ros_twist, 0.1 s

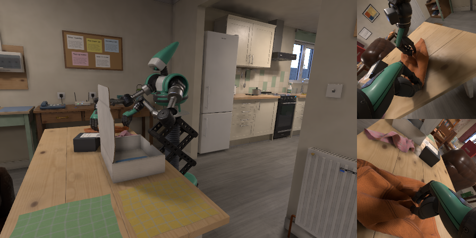R 574 36 822, -1 -1 -100, 35 94 -1, 12, tips 15 33 125, 21 60 126, 4 61 125, -13 60 122, -27 63 109. L 384 52 836, 10 -1 -100, -100 0 -10, 0, tips 15 -41 124, 21 -47 124, 9 -52 127, -13 -47 122, -27 -49 109. Base. Camera 721 1510 1205, -46 -86 -21, -88 46 3

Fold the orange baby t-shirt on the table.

right_twist: {linear: {x: 0.000, y: 0.000, z: 0.000}, angular: {x: 0.00, y: 0.00, z: 0.00}}
right_gripper: {position: 0.002}
right_thumb: {thumb_x: 0.000, thumb_y: 0.014, thumb_z: 0.000}
right_index: {index_x: 0.000, index_y: -0.025, index_z: 0.001}
right_middle: {middle_x: 0.000, middle_y: -0.015, middle_z: 0.000}
right_ring: {ring_x: 0.000, ring_y: -0.019, ring_z: 0.001}
right_little: {little_x: 0.000, little_y: -0.015, little_z: 0.000}
left_twist: {linear: {x: 0.000, y: 0.000, z: 0.000}, angular: {x: 0.00, y: 0.00, z: 0.00}}
left_gripper: {position: 0.000}
left_thumb: {thumb_x: 0.000, thumb_y: 0.000, thumb_z: 0.000}
left_index: {index_x: 0.000, index_y: 0.000, index_z: 0.000}
left_middle: {middle_x: 0.000, middle_y: 0.000, middle_z: 0.000}
left_ring: {ring_x: 0.000, ring_y: 0.000, ring_z: 0.000}
left_little: {little_x: 0.000, little_y: 0.000, little_z: 0.000}
cmd_vel: {linear: {x: 0.000, y: 0.000}, angular: {z: 0.00}}
